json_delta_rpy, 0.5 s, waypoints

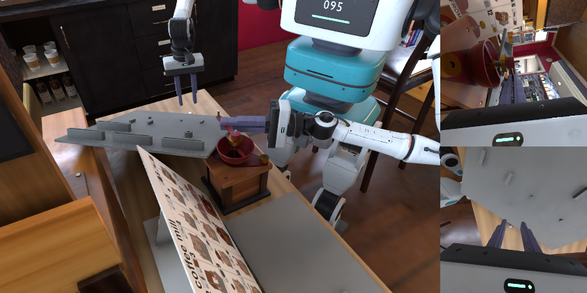R 309 -399 879, 0 -1 -100, 79 -61 1, 40. L 443 -120 980, 57 -82 0, 0 -1 100, 4. Base. Camera 932 274 1455, -57 -48 -66, -63 78 -3

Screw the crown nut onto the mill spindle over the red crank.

{"right": {"position": {"x": -27.3, "y": -21.8, "z": -24.2}, "rotation": {"roll": 0.5, "pitch": 0.0, "yaw": -21.2}}, "left": {"position": {"x": 0.1, "y": 0.0, "z": -0.7}, "rotation": {"roll": -0.1, "pitch": 0.3, "yaw": 0.0}}, "base": {"forward": 0.0, "left": 0.1, "turn_left": 0.0}}
